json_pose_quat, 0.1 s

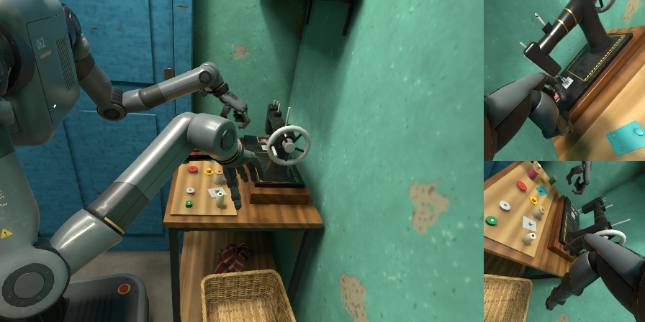R 519 -124 135, 30 -16 -94, 49 87 1, 96, tips 17 -13 122, 29 106 123, 6 107 125, -18 107 121. L 598 287 122, 8 2 -100, -91 41 -6, 12, tips 17 -27 107, 26 -66 109, 6 -44 75, -13 -40 67. Base. Camera 332 -662 548, 27 82 -50, 96 -25 10
{"right": {"position": [0.519, -0.124, 0.135], "rotation": [0.171, 0.251, 0.952, -0.041], "gripper": 0.096, "thumb": [0.017, -0.013, 0.122], "index": [0.029, 0.106, 0.123], "middle": [0.006, 0.107, 0.125], "ring": [-0.018, 0.107, 0.121]}, "left": {"position": [0.598, 0.287, 0.122], "rotation": [0.039, -0.542, 0.839, -0.011], "gripper": 0.012, "thumb": [0.017, -0.027, 0.107], "index": [0.026, -0.066, 0.109], "middle": [0.006, -0.044, 0.075], "ring": [-0.013, -0.040, 0.067]}, "base": [0.000, 0.000, 0.000]}

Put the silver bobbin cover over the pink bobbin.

{"right": {"position": [0.519, -0.125, 0.135], "index": [0.029, 0.106, 0.124]}, "left": {"position": [0.559, 0.252, 0.110], "rotation": [0.048, -0.545, 0.837, -0.009], "thumb": [0.017, -0.026, 0.107], "middle": [0.006, -0.044, 0.076], "ring": [-0.013, -0.040, 0.068]}}
